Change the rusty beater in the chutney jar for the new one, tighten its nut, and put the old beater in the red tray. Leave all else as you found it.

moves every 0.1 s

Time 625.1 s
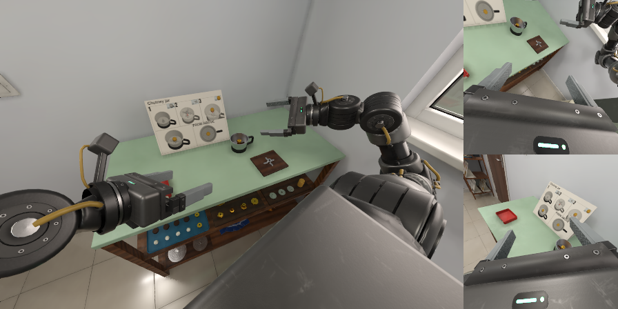C545 R527571366412530536524463590110e625592315 L477570300552554566585474454110e401483241 E463545

hold
R500497500 L500497500
R500490500e500490500 L500490500e500490499
R500481500e500482500 L500482500e500482500
R500477499e500477499 L500477499e499477502
R500481499e500481499 L500481499e499481503
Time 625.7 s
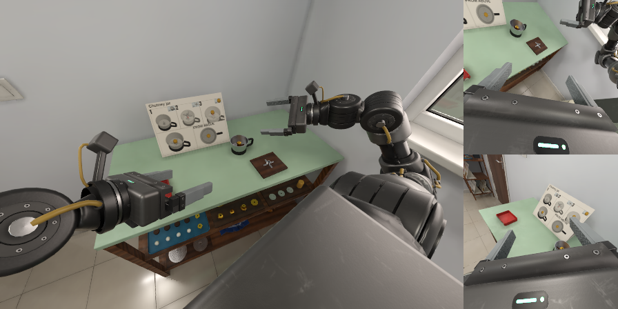C545 R527571367412530536524463590110e625591315 L477569300552554566585474454110e401481241 E463545

R499489499e500488499 L500488500e500488502
hold
hold
L500500500
R500499500
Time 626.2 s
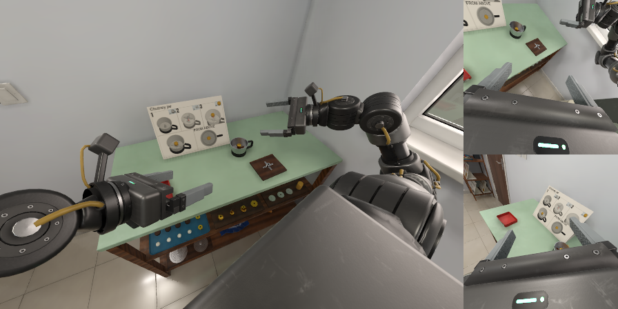C545 R527572366412530536524463590110e625592314 L477570300552554566585474454110e401483241 E463545

hold
B503500500
B513500500
B529500500
B544500500
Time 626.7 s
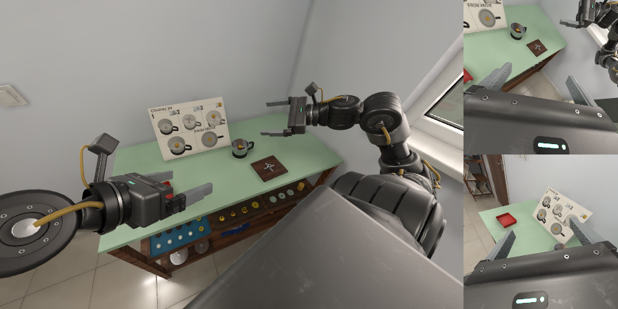C545 R527571367412529536524462589110e623592317 L477569301552554566585475454110e399483243 E463545

B552500500
B550500500
B542500500
B527500500
B511500498
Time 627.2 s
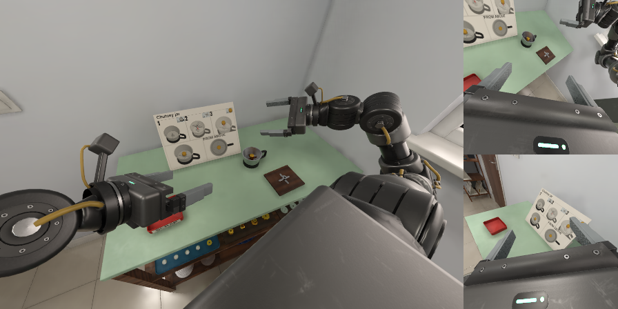C546 R528572366412530536524463590110e627592313 L477570300553554565585474454110e402483239 E463545

B502500492
B500500481
R502500499 B502500469
B503500457
B504500448
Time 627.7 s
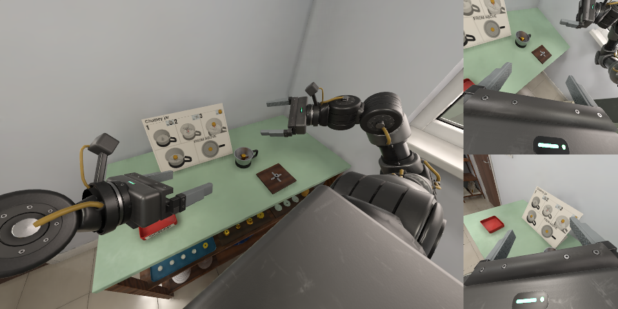C545 R528571366412530536524462590110e625592315 L477570300552554566585474454110e401483241 E463545

R501500501 L501500501 B505500439
B506500431
R502499498 B506500424
L501500500 B506500420
B506499418
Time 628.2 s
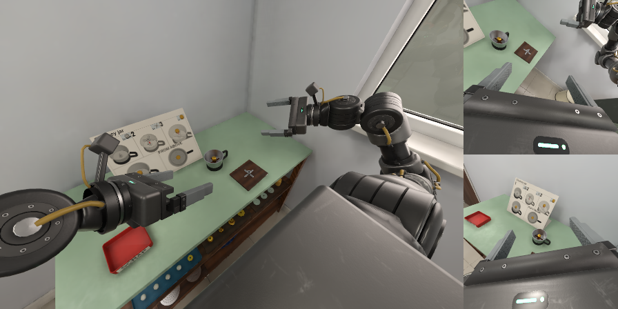C545 R528571366412530536524463590110e625592314 L477570300552554566585474454110e401483242 E463545

R500500500 B507499417
B507499418
B507499420
B506500424
B505500432
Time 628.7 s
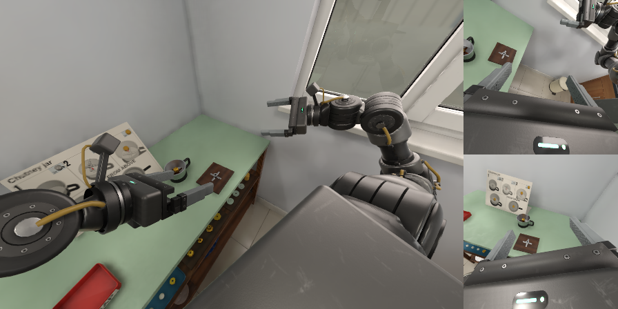C545 R528571366412530536524463590110e625593314 L477570300552554566585474454110e401483241 E463545

B505500439
B505500446
B504500457
R498500500 L498500500 B502500467
B501500479
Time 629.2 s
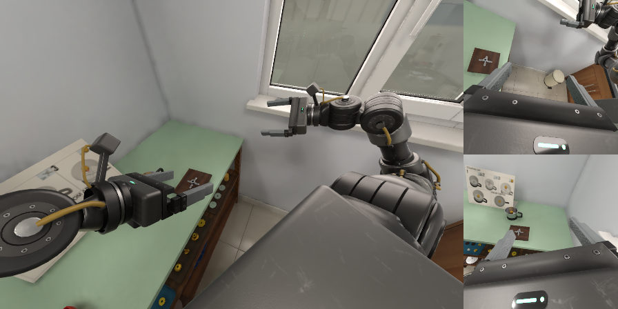C545 R528572366412530536524463590110e625592314 L477570300552554566585474454110e401483241 E463545

R498499499 B501500490
L499499498
hold
hold
L500500500
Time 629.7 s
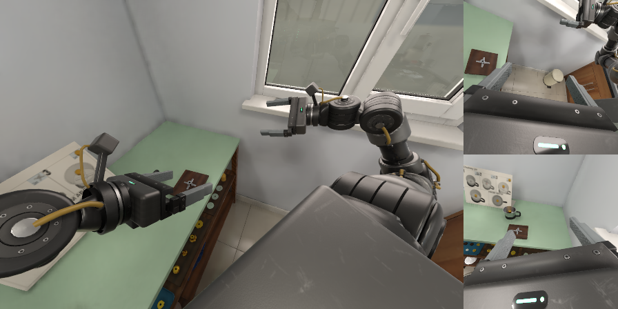C545 R528571366412530536524463590110e625592314 L477570300552554566585474454110e401483241 E463545

hold
hold
hold
E501500
E515501
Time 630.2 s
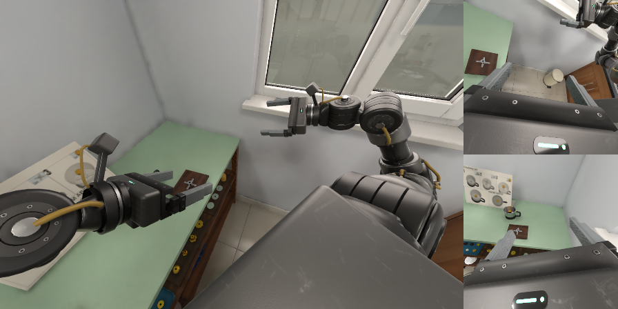C545 R528571366412530536524463590110e625592314 L477570300552554566585474454110e401483241 E463545

E542503
E576505
E609508
E631509
E640510
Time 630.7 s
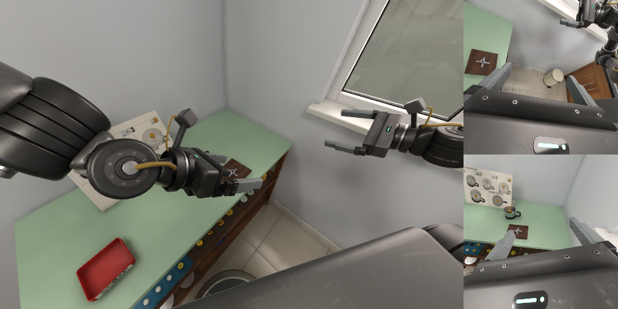C547 R586571340437530572562463569110e650592250 L511569304576554535555474421110e416482285 E490547

E633509
E611508
E578505
hold
hold
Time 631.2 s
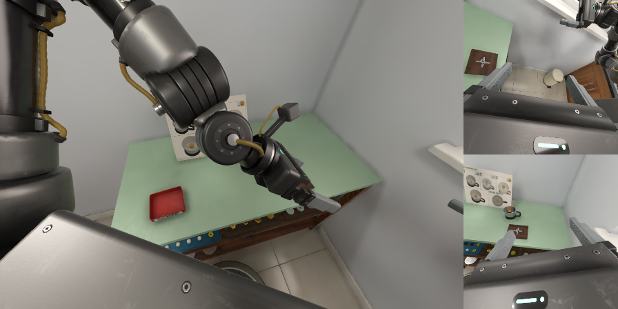C549 R626570290477530593586463534110e642591181 L543569292584554497513474404110e450482318 E517549

hold
hold
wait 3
R500502500 L500502500
R500509500e500509500 L500509500e500509500
R500518500e500518500 L500518500e500518500
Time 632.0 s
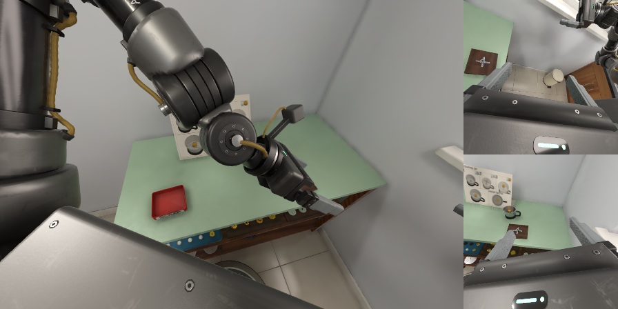C549 R627571287479530593587462532110e641590178 L544569291584554495511474404110e452481320 E518549

R500525500e500525500 L500525500e500525500
R500525500e500525500 L500525500e500526501
R500523500e500524500 L500523500e499523499
R499516500e501517501 L499516500e498517498
R499507500 L499507500e498507498
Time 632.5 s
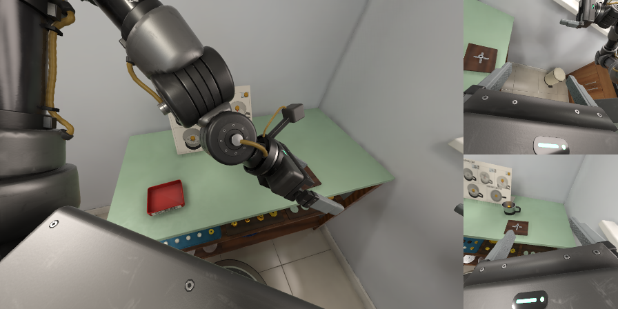C549 R627570287479530593587463532110e641591178 L544569291584554495511474404110e452481319 E518549

hold
hold
hold
hold
hold
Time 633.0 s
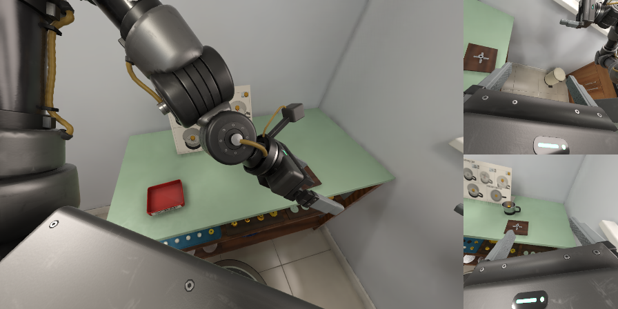C549 R627570287479530593587463532110e641591178 L544569291584554495511474404110e452482319 E518549

L503500504501499499500
L509499511503498496500
L517499522505496493500
L524499533507494491500
L528500544510491489500e507535530
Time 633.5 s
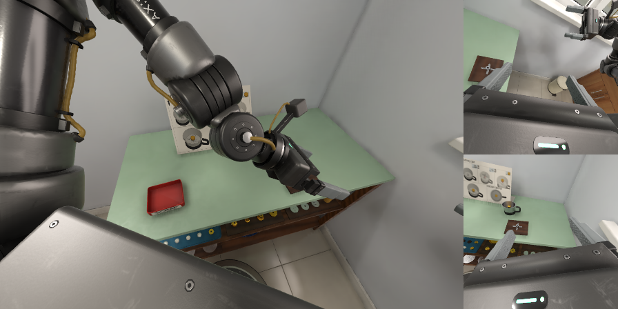C549 R627570287479530593587463532110e641591178 L551568300589546504514480403110e454487324 E518549

L529503554513488488500e508545534
L527508563515485489500e508554537
L522514570517482491500e510558534
L515521574518479494500e509564533
L507530576519476497500e509569529
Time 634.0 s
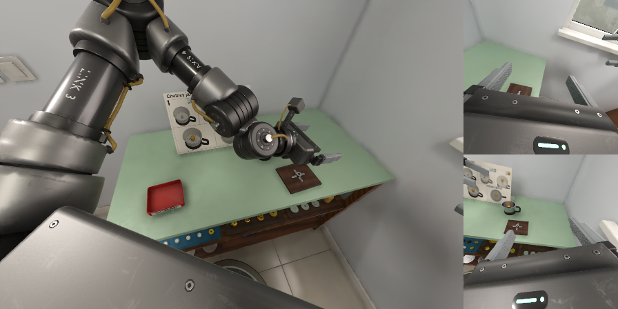C549 R627570287479530593587463532110e641591178 L562574331588528538539502408110e457511340 E518549

L498537574519474501500e508570524
L489543568518474505500e504570518
L481545559516476508500e503565514
L477545548513478510500e501560509
L476541538511481511500
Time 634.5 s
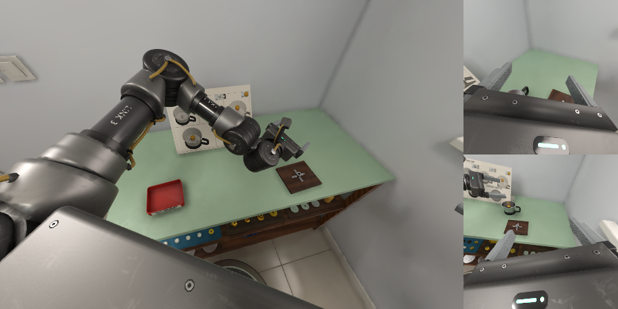C549 R627570287479530593587463532110e641591178 L555594359564522574568529432110e459541348 E518549

L478534528508484510500
L482527519506488508500
L488517511504492505500
hold
hold
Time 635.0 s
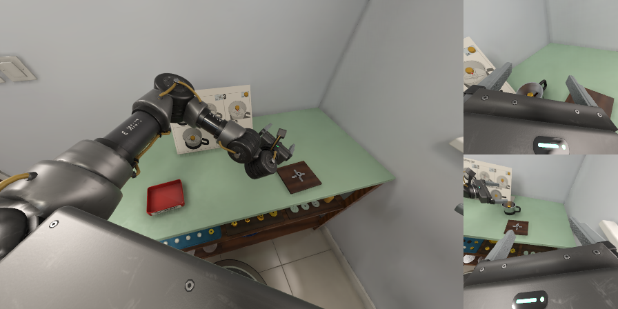C549 R627570287479530593587463532110e641591178 L549603366551521584573541445110e460554348 E518549

hold
R490506516499497503460 L497506500496497500460
R479512534497495506460 L493512501493495500460
R470517548496492508460 L489519502489492500460
R469517549496492508460 L488519504488491500500
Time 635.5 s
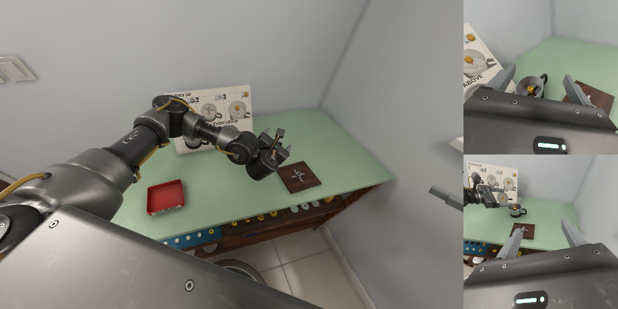C549 R621574298472531591587469538079e646586184 L547606366546528584576537447096e454568348 E518549

R474516541497493508460 L490516503489492500460
R479512531498495506466e517464520 L494509503491495500460
R483510525498496505500 L497505502493496500466
R485510524498496505500e512475522 L497505502493496501500
R486510525498497505500e506504529 L497504503493497501500
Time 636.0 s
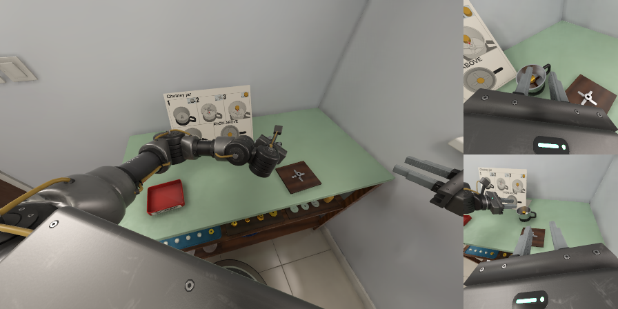C549 R610580315460532586586481548035e654570194 L544612368536543583581529449033e449593341 E518549

R485510527498496505500e501528536 L497503505492497501500
R484509526498496505500e497535540 L497502505492497500500
R482510528498495505500 L497502505492497501500
R477513536497494506500 L497502506490497501500
R472517544497493507500 L496502508487496502500
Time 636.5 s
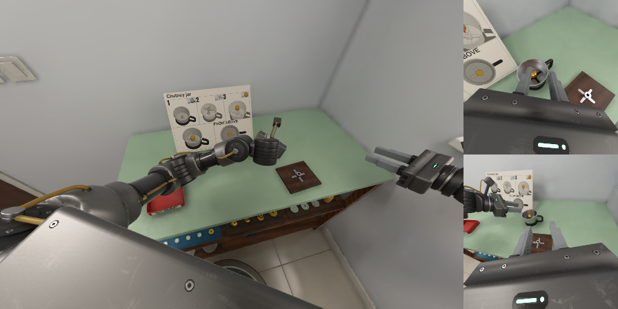C549 R601586329450531581583490555035e653585214 L543613371532556577583522449033e454611329 E518549

R469519549496493508500 L496503510484496502500
R469521550496493508500 L496502511484496502500
R470522548495494506500 L496501511484496502500
R471525547495495504500 L497500510485496503500e535497485
R473529545495496501500 L497500510484496503500
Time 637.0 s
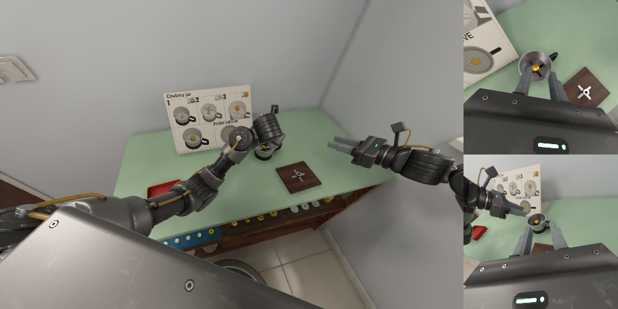C549 R587596352438531573577503564035e642597243 L541615376525576560585512449033e472620313 E518549

R474533544494497498500 L498499510484496503500
R476537543494499496500 L498500510484496503500
R478539542494501494500 L498502509485496503500
R479542540494501493500 L497503510485496502500
R479542539494501491500 L497505509484496502500
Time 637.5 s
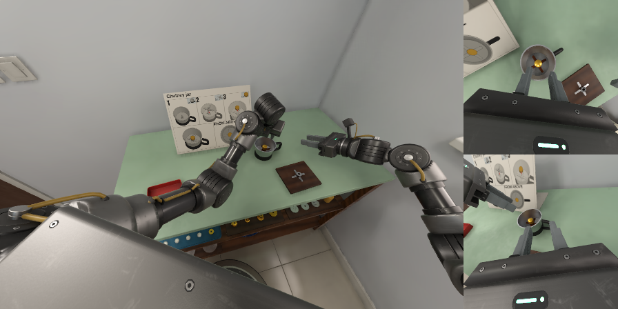C549 R576612370439541568575504565035e630599264 L540616380519589542588503453033e485612313 E518549

R480544537494501491500 L498507509484497502500
R482546534494502492500 L499513508485497503500
R487546525495502494500 L500520505487497503500
R492541516496501495500 L500524502489498502500
R497528507 L500518500493499501500
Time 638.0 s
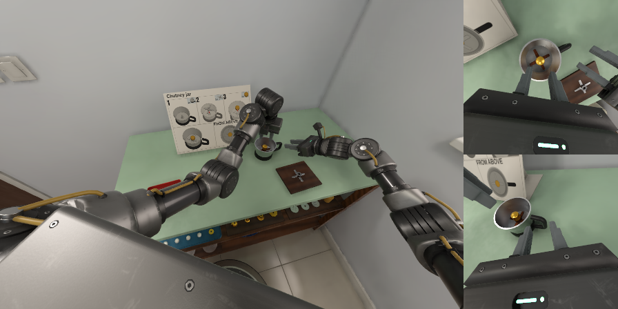C549 R568634384445554564576500565035e617599278 L539624383514597519590495457033e490604317 E518549

R500514502499501498500 L500510500
hold
hold
hold
hold
R496507507500499500500 L501506503497497502500
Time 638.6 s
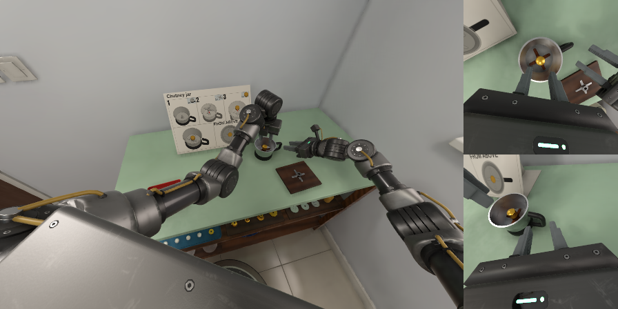C549 R568636385446554564577500564035e616599279 L539626383514597518590495457033e490604317 E518549

R492514513500497500500 L503512505494495504500
R489517517499497500500 L505518508491493506500
R490515516499498499500 L504521509490493507500
R490513513 L503521507490495507500
R491510511 L501519503491497506500
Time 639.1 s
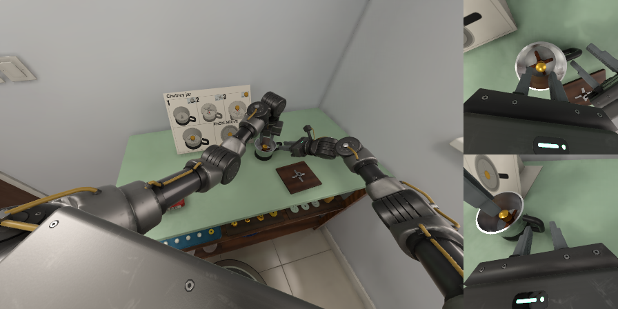C549 R564643391444555562574500567035e608597286 L541634386504600505594498466033e492592324 E518549

R493507508 L500513500494499504500
R495504505500500500500 L500507499
hold
L500500500500500500500
R501500500
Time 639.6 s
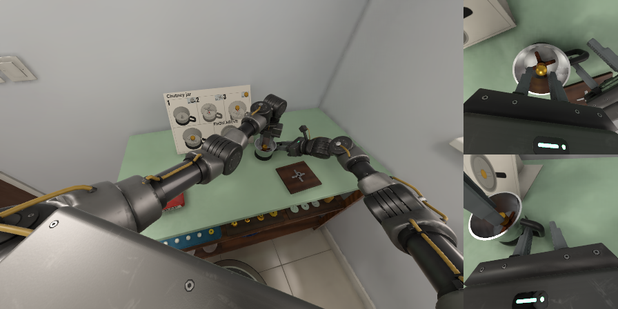C549 R561645393444555562574500567035e604596289 L541638386500600500594500467033e493586326 E518549

R501500500500500500465
hold
hold
hold
hold
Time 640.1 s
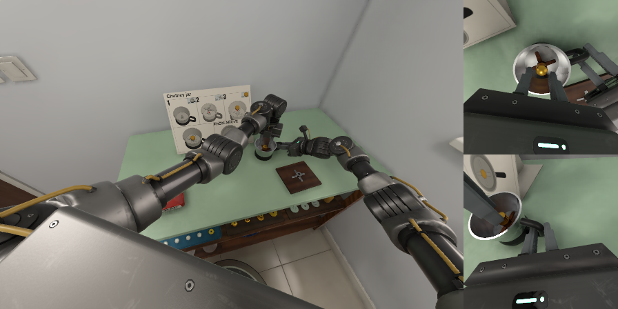C549 R562645393444555562574500567015e604596290 L541638386500600500594500467033e493586327 E518549

hold
hold
hold
L500504500
L500508501e499494504
L500511502
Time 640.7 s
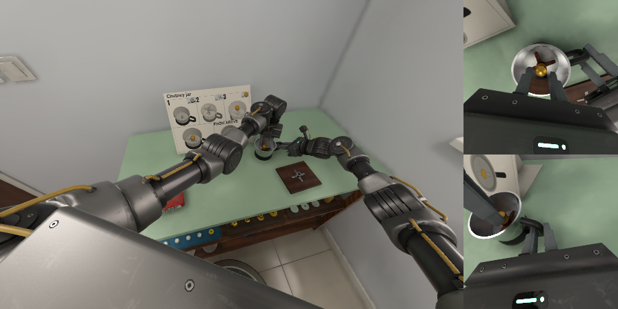C549 R562645394444555562574500567013e604596290 L541639386500600500594500467033e492586327 E518549

L500510502500500500467
L500508500
L501504500500499500500
L500503500500494500500
L500502500500486500500
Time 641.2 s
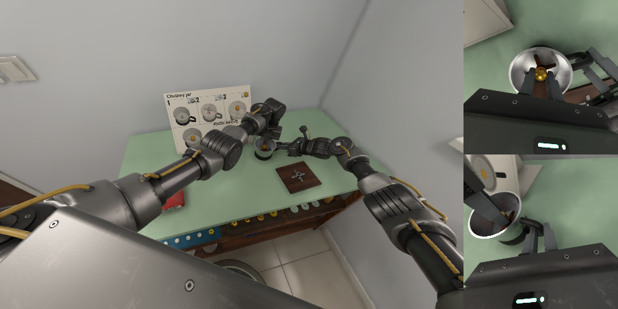C549 R562645394444555562574500567013e604596290 L542642387499600500595500469023e493583328 E518549

L500502500500468500500
L500502500500450500500
L500502500501439500500
L500502500501435500500
L500502500500435500500
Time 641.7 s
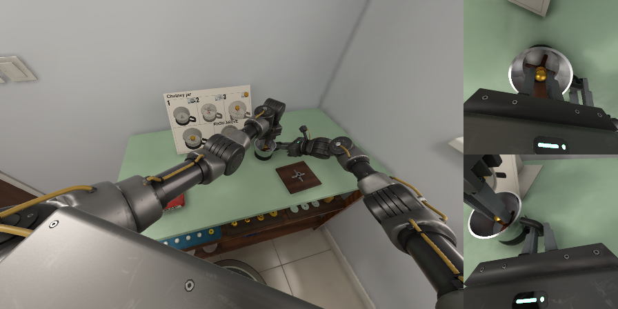C549 R562645394444555562574500567013e604596290 L542642387500600500594500533023e494586326 E518549

R500500500 L500502500500435500500
L500502500500435500500
L500502500500435500500e512481498
L500502500500436500500e511481499
L500502500501436501500e507488499
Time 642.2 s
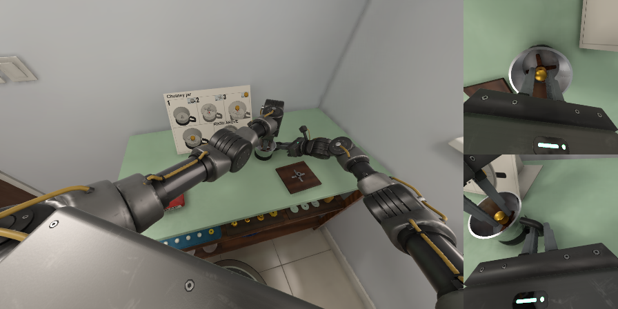C549 R562645394444555562574500567013e604596290 L542642387500600499508501600023e499579325 E518549

L500502500500435501500e502497499
L500502500500435501500e499501499
L500502500500435500500e499501500
L500502500501436500500e501501499
L500502500501435500500e501501500
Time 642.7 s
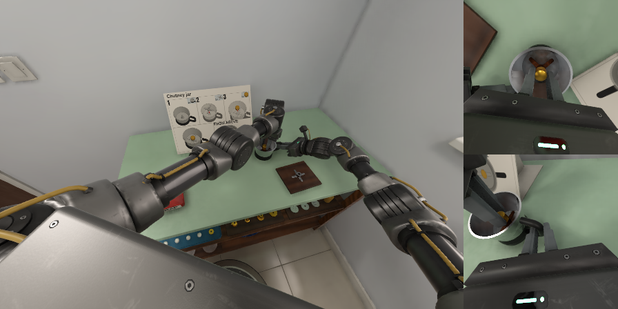C549 R562645394444555562574500567013e604596290 L542642387500600499418500557023e500578325 E518549

L500502500501435501500e501501499
L500502500500436501500e499501499
L500502500500436500500e500501499
L500502500500435500500e500500498
L500502500501435501500e501500499
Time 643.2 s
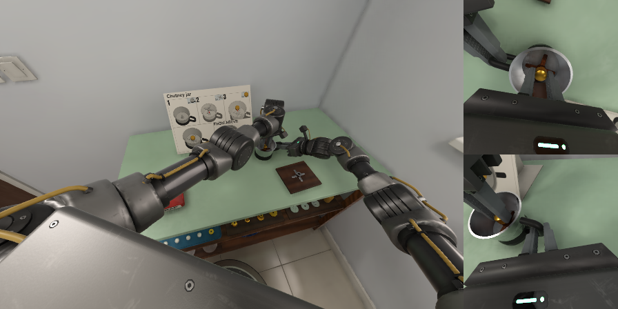C549 R562645394444555562574500567013e604596290 L542642387500600499410500457023e500578325 E518549

L500502500500435501500e500500498
L500502500500435500500e500502499
L500502500500435500500e499502499
L500502500501435500500e501502498
L500502500501436501500e501500498
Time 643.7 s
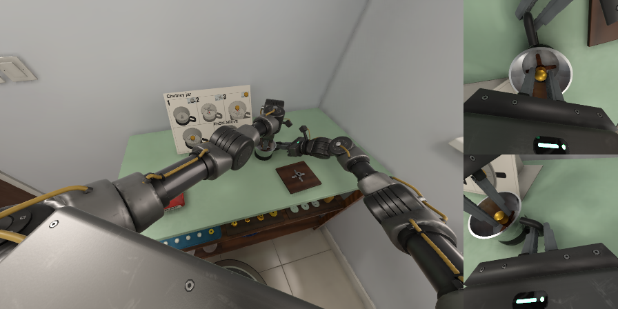C549 R562645394444555562574500567013e604596290 L541642387500600499482499402023e500577325 E518549

L500502500501436501500e500502500
L500502500500435500500
L500502500501438500500e504491499
L500502500501458500500
hold
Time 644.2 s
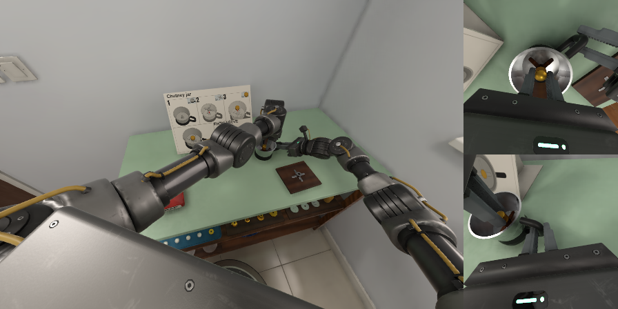C549 R562645394444555562574500567013e604596290 L542642387500600500577500437023e501575325 E518549

L500502500500496500500
hold
hold
L500502500500523500510
L500502500500547500508
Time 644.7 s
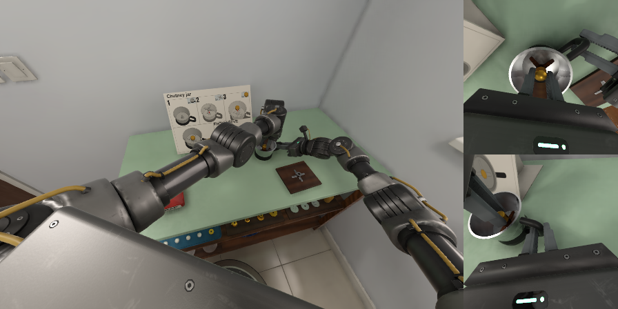C549 R562645394444555562574500567013e604596290 L542642387500600500579500439023e501575325 E518549

L500502500500563500500e492523498
L500501500500565500500
L499500499500564500500
L499499499500564500500
L499500500499564500500
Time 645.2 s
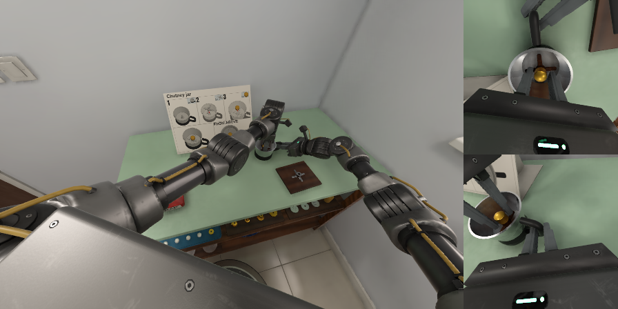C549 R562645394444555562574500567013e604596290 L541642387499600500482500402031e496585324 E518549

L500500500499564499500
L500500500499564499500
L500500500499563499500
L500499500500563500500e493489510
L500499500500563500500
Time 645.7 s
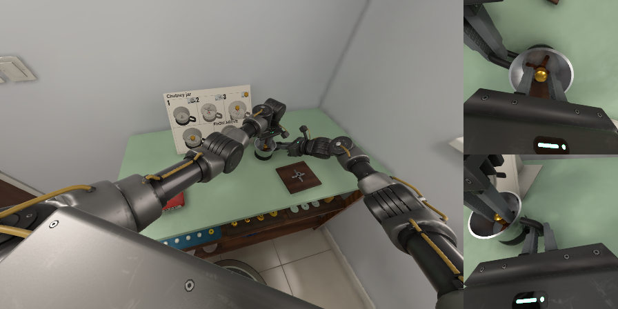C549 R562645394444555562574500567013e604596290 L542642387499600500406499467031e493584327 E518549

L499500499499564499500
L500499500499563499500
L500500499499564499500
L500500500499564500500e501485504
L499500500499563500500e501495501
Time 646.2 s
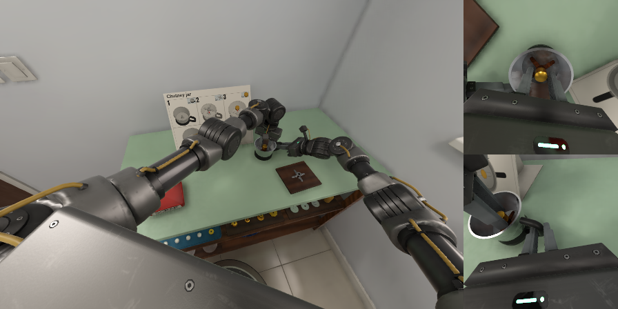C549 R562645394444555562574500567013e604596290 L541642387500600500424500565031e492575332 E518549

L500499500500564500500e500501500
L500499500500564499500e499499501
L500500500500564500500e500499500
L500500500500564500500e500501499
L500500499500556500470e500503499
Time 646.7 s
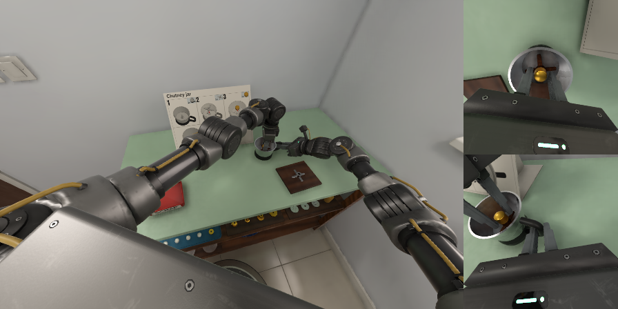C549 R562645394444555562574500567013e604596289 L542642387500600500518501598031e492575332 E518549

L500500500500518500500
L500500500500474500500
L500500500500444500500
L500500500501436500500
L500499500501435500500
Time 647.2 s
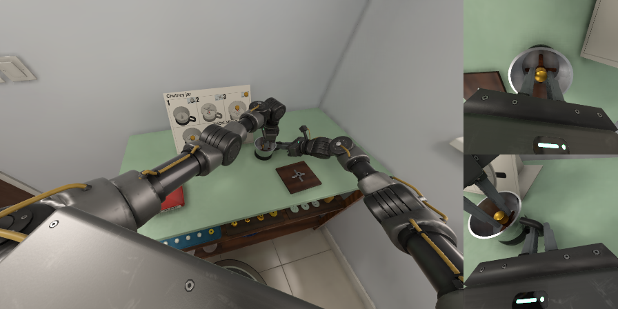C549 R562645394444555562574500567013e604596289 L541642387500600499487501599023e492581329 E518549

L500499500501435500500
L500499500500436500500
L500499500500436500500
L500499499501436501500
L500500499501436501500
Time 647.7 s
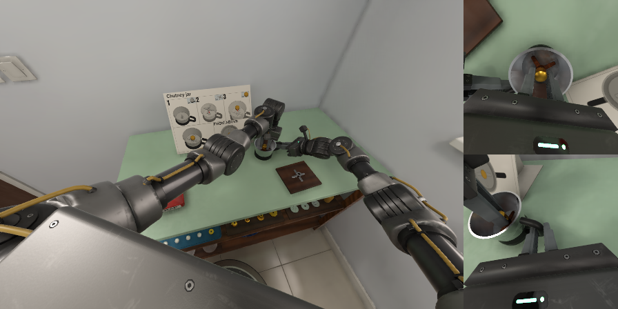C549 R562645394444555562574500567013e604596289 L541642387500600499412501547023e494586325 E518549

L500499499501436501500e514486496
L500499500500436501500
L500499500500436501500e512475500
L500500500500436501500e506485500
L500500499501437501500e504495499
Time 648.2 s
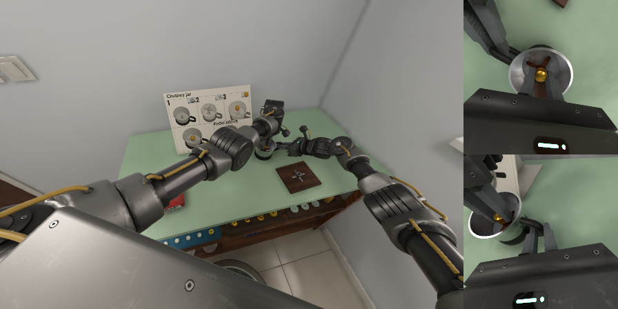C549 R562645394444555562574500567013e604596290 L541642387500600499421500438023e499578325 E518549

L500500499501436501500e502499499
L500500499500436501500e500500500
L500500500500436500500e499500501
L500499500500436500500e499501500
L500500500501436500500e501500499
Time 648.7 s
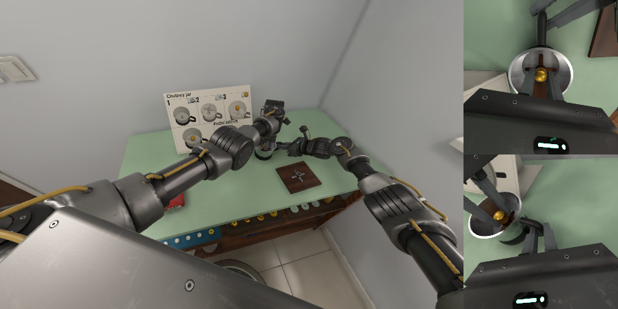C549 R562645393444555562574500567013e604596289 L542642387500600499503499400023e500578325 E518549

L500500500501436501500e503493500
L500500500501440501500
L500499500501459501500e502495501
hold
L500499500500496500500
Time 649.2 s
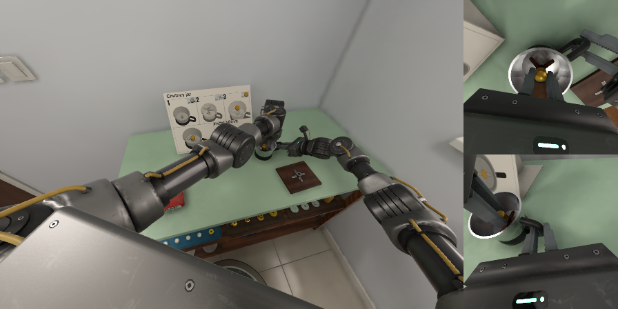C549 R562645393444555562574500567013e604596289 L542642387500600499579500439023e500576325 E518549

hold
hold
hold
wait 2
L500499499
hold
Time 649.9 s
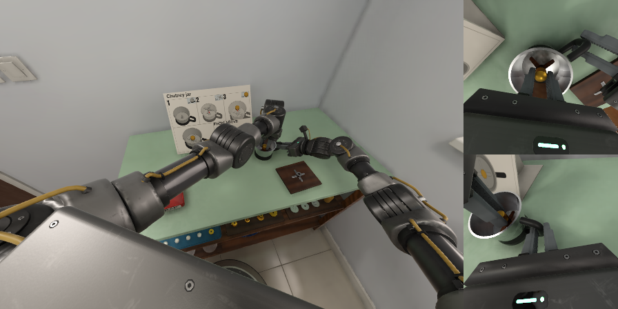C549 R562645393444555562574500567013e604596289 L542642387500600499580499440023e500576325 E518549

hold
hold
L500499499500523500510
L500499499500547500507
L500499499500563500500
